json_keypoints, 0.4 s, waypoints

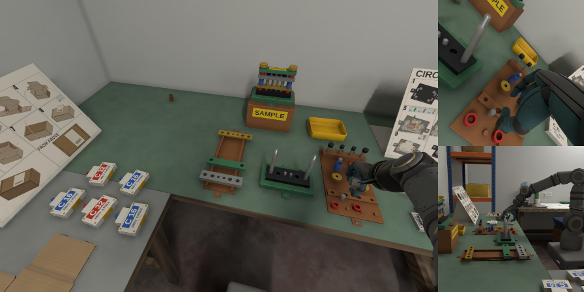R 436 -94 868, 0 4 -100, 100 -1 0, 12, tips 14 22 91, 14 57 91, 5 36 62. Base. Camera 20 177 1345, 71 17 -69, 23 -97 0
{"arm": {"points": [435.5, -98.3, 987.7, 419.8, -93.9, 867.7, 452.3, -94.1, 867.9], "thumb": [14.4, 21.5, 90.8], "index": [14.2, 57.1, 91.4], "middle": [5.4, 36.2, 61.8]}, "base": [0.0, 0.0, 0.000]}

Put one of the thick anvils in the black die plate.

{"arm": {"points": [435.6, -100.2, 933.1, 419.8, -96.3, 813.1, 452.2, -96.5, 813.2], "thumb": [14.4, 21.4, 90.6], "index": [13.5, 57.0, 91.5], "middle": [5.4, 36.2, 62.0]}, "base": [-0.1, 0.0, 0.000]}
